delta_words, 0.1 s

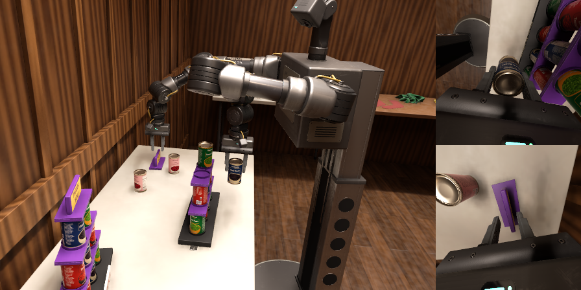R -253 664 1580, 1 100 0, -100 1 1, 36. L 96 560 1180, 0 100 0, -100 0 9, 52. Base. Camera 750, 2 37 93, 100 -6 0

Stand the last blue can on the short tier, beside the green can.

R right 0 L left 16 up 41 near 37 tipaway 0 close 10 B500500500
